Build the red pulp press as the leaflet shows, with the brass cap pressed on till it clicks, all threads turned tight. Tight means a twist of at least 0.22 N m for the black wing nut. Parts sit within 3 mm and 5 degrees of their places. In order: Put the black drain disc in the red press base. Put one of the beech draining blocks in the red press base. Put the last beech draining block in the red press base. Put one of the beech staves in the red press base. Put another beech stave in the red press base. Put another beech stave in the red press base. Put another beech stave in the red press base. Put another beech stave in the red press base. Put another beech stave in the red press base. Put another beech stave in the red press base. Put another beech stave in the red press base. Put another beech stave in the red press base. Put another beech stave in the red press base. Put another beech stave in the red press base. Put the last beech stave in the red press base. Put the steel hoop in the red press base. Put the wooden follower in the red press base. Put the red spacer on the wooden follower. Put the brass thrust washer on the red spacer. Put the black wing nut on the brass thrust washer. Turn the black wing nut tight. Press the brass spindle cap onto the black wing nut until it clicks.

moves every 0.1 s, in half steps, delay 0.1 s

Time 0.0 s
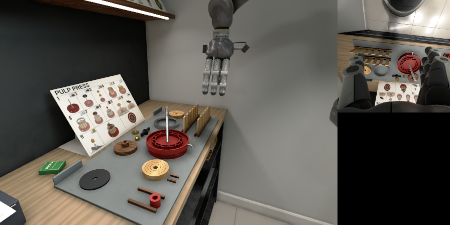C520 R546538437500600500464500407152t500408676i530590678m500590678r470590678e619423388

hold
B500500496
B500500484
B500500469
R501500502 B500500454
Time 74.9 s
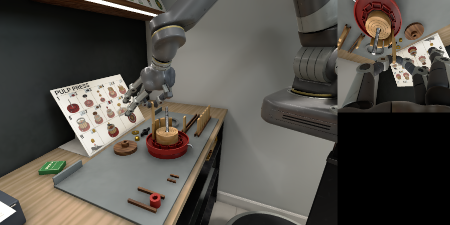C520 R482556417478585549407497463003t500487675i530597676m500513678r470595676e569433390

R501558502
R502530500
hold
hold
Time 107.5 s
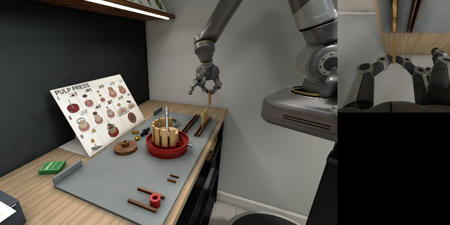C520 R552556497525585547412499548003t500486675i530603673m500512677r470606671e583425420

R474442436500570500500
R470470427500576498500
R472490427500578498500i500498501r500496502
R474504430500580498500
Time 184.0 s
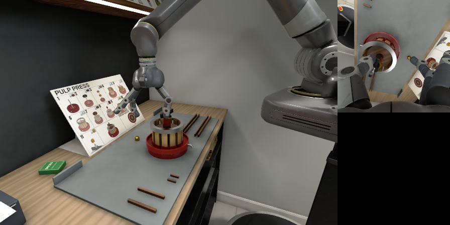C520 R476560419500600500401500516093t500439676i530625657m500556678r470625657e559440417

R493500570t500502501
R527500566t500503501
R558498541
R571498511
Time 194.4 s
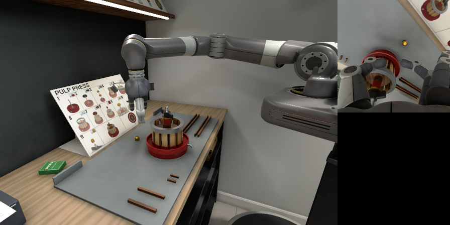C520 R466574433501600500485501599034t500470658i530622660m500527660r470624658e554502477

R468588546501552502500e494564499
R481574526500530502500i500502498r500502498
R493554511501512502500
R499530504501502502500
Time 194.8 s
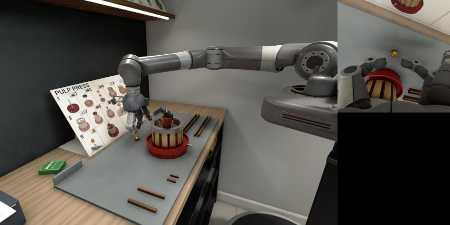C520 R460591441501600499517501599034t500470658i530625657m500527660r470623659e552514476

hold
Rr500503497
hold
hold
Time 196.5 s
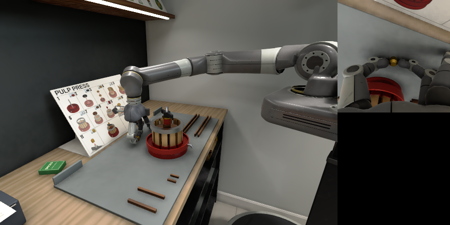C520 R460601441500600500517500599020t500476658i530625657m500520660r470621660e552520475

Rt500499500m500499500
Rt500501498i500498502m500496498r500502498
Rt500503497i500493506m500493496r500498501
Rt500505497m500491495r500494505
Ri500492506m500492496r500493505
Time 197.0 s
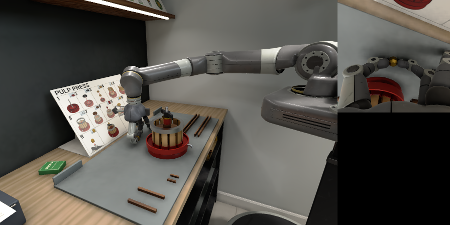C520 R460601441500600500517500599017t500477657i530621660m500518659r470618663e552520475

Rt500506498i500492506m500492497r500493505
R500488498i500492506r500493505e503502503
R500466498i500492505m500492497r500492505
R504436499i500492505m500491496r500492505
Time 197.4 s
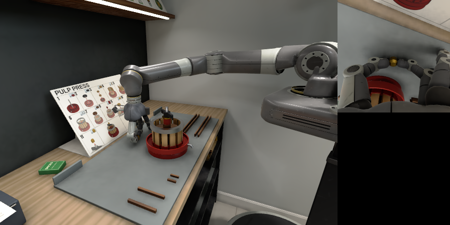C520 R460599441500600500517500599017t500478657i530612667m500518659r470612668e552520475

R514404495i500492505r500493504e508448510
R528392486i500492505r500493504
R540392479i500492505r500493504
R554400474e528440519
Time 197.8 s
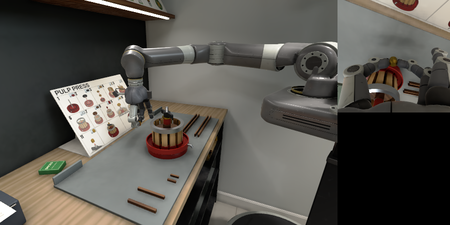C520 R464578439500600500517500599016t500478657i530603673m500518659r470603673e554510478

R567408469e536450523
R574416464e536454521
R579420461e537456519
R582426460500500498500e535460517
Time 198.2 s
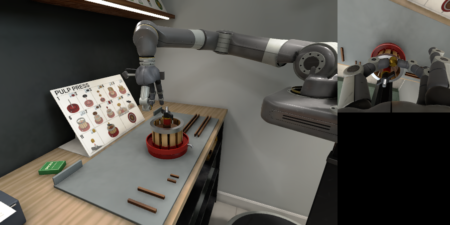C520 R481556431499600500517500599016t500478657i530599675m500518659r470599675e564495484

R582434460e534466514
R565466468
R535512482
R512530493
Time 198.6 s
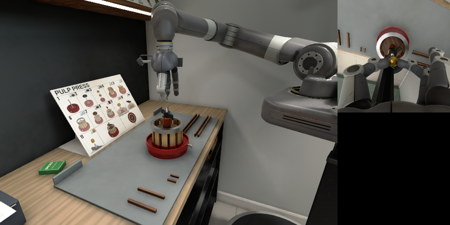C520 R494548424499600501517499599016t500478657i530599675m500518659r470599675e570491487

R502520499
hold
hold
hold
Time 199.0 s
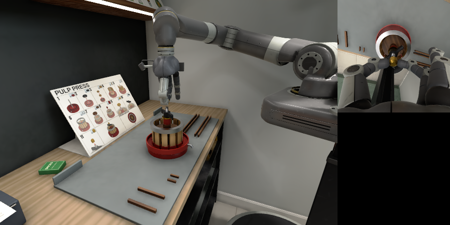C520 R495552424500600500517500599016t500478657i530598675m500518659r470599675e570493487

R498504500t500509496i500502499m500485492
R499510498t500512494m500480488
R500514500i500501499m500479488
R500514500t500513494r500499500
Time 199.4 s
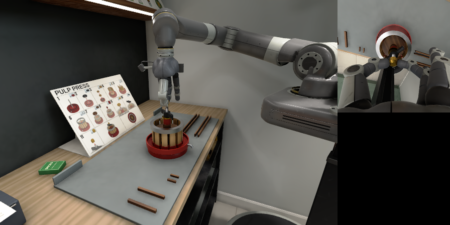C520 R495553423500600500517500599015t500478657i530600675m500517659r470599675e569494487

R500514500
R500512500i500498501r500498500
R500512500i500497501r500497501
R500514500
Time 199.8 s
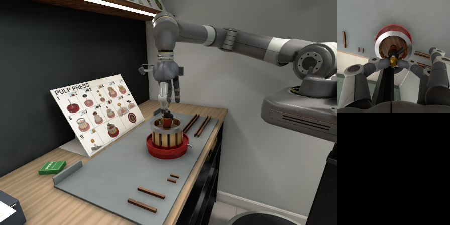C520 R495556424500600500517500599015t500479657i530599675m500517659r470597675e569495488

R500512500
R500512500i500498501
R498516500e496518501
R498518500e496518501
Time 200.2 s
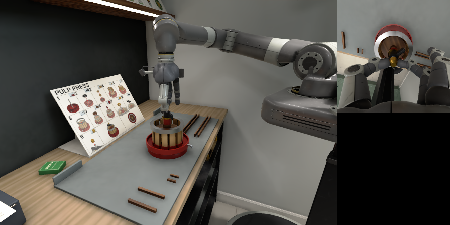C520 R495557424500600500517500599015t500479656i530596676m500517658r470595676e569496488

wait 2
R500518502
R500522502
R500524502
R498524501
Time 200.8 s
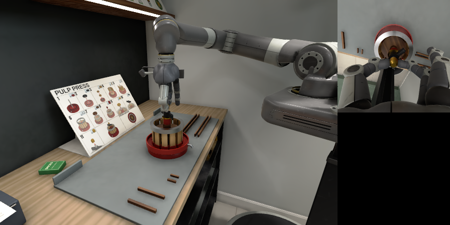C520 R495558424499600500517500599015t500479655i530595676m500518657r470595676e569498488

R498524500
hold
hold
R498512501
R498500501
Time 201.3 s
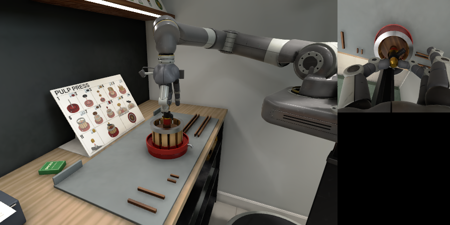C520 R495558424499600500517500599015t500479655i530595676m500518657r470595676e569498488

R498496501
R498494501
hold
R498496500
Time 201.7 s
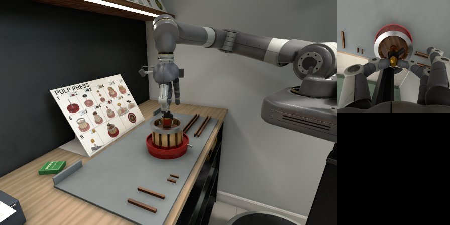C520 R495557424500600500517500599015t500479657i530595676m500517659r470595676e569497488

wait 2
R498496500t500507497m500489495
R498492500t500500499m500499500
Rt500498500m500501500
R498490500t500497499m500502499
R500478500t500496500m500503499
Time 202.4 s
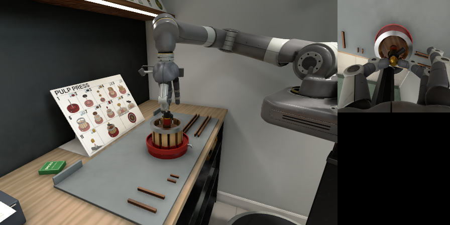C520 R495557424500600500517500599018t500478658i530595676m500519660r470595676e569496488

R502464500t500492500i500509496m500508499r500508496
R509440498i500517491m500508500r500518490e505470495
R518418494t500498500i500521487m500504500r500520488e510458494
R531410489t500492501i500519487m500509501r500518488e518448494
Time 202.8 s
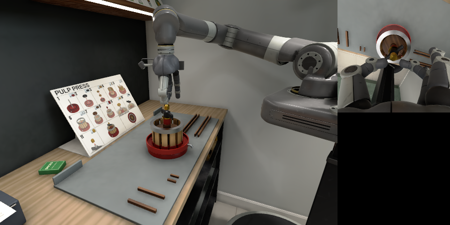C520 R496548423500600500517500599030t500472657i530602673m500525659r470602673e570491487

R545412482t500489507m500516513r500513490e524448495
R559418479t500480517i500509493m500518517r500509493e527456498
R567428477t500475517i500505496m500524515r500506495
R570446474t500477512m500517507
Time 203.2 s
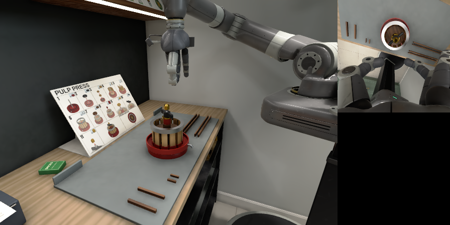C520 R507527419499600500517500599063t500458668i530622659m500544673r470622659e577479487

R565466477i500502498m500514503
R541498485
R516526494e498522510
R502526499t500500499e492522506
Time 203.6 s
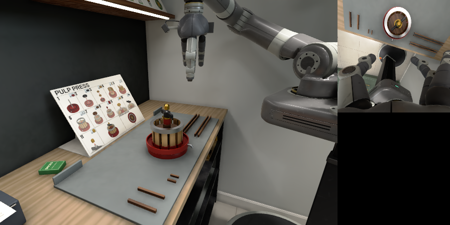C520 R518521415499600501517500599098t500438677i530624657m500559678r470624657e581477488

hold
hold
hold
R500500500t500499500
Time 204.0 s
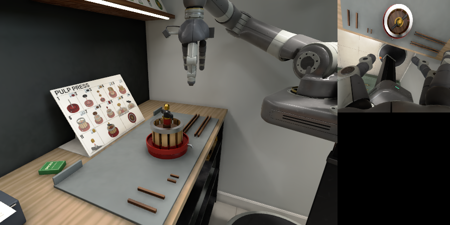C520 R518524415500600500517500599099t500438676i530625657m500560678r470624657e580479488

hold
hold
hold
hold
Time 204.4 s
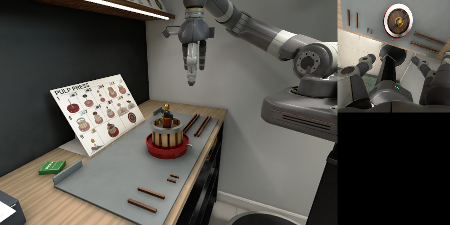C520 R518524415500600500517500599099t500438676i530625657m500560678r470624657e580479488

hold
hold
hold
hold
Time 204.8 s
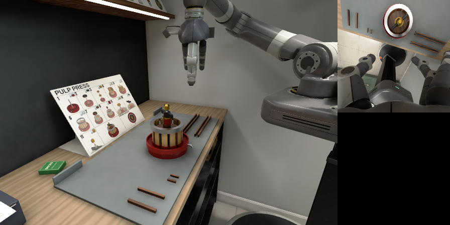C520 R518524415500600500517500599099t500438676i530625657m500560678r470624657e580479488

hold
hold
hold
hold
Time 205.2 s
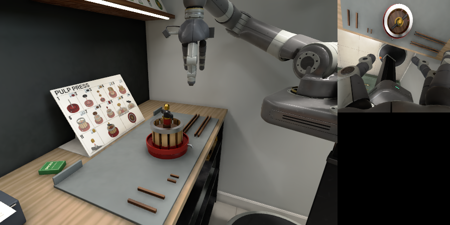C520 R518524415500600500517500599099t500438676i530625657m500560678r470624657e580479488

done
